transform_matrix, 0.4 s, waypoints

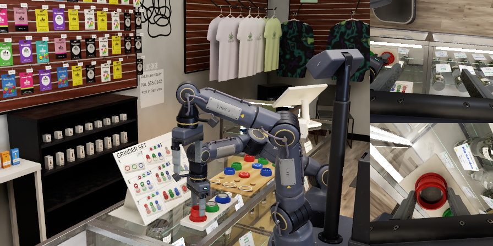R 407 251 57, 0 0 -100, 85 -53 0, 55. L 309 472 323, 0 0 -100, 0 100 0, 110. Base. Camera -368 1510 748, 54 -81 -23, -83 -55 0
right matrix: 0.529 0.849 0.001 0.407 0.849 -0.529 -0.002 0.251 -0.001 0.002 -1.000 0.057; gripper: 0.055
left matrix: -1.000 0.000 -0.002 0.309 0.000 1.000 0.000 0.472 0.002 0.000 -1.000 0.323; gripper: 0.110
base: 0.000 0.000 0.000

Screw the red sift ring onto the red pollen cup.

right matrix: 0.976 0.219 -0.001 0.407 0.219 -0.976 -0.002 0.252 -0.002 0.002 -1.000 0.054; gripper: 0.045
left matrix: -1.000 0.000 -0.001 0.309 0.000 1.000 0.001 0.473 0.001 0.001 -1.000 0.323
